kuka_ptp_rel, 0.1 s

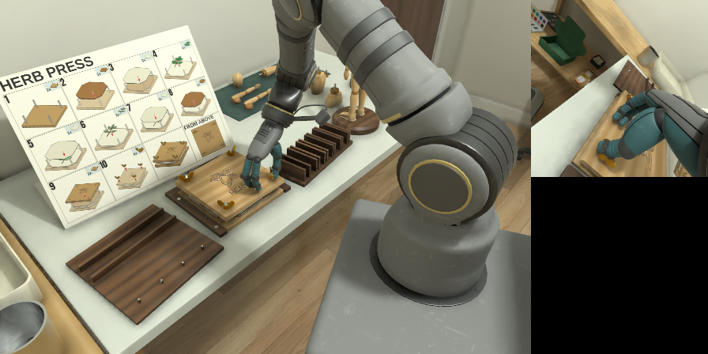R joints 17 45 -34 106 61 72 -152, 366 -184 61, -1 0 -100, 40 91 0, 36, tips 15 11 105, 18 60 106, 4 60 105. Torso joints 578. Base. Camera 112 434 586, 30 -73 -61, -93 -36 -2

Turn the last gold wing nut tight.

PTP_REL {A1 1.55, A2 1.90, A3 0.13, A4 -3.41, A5 -0.62, A6 1.43, A7 0.31}
GRIP(28.6)
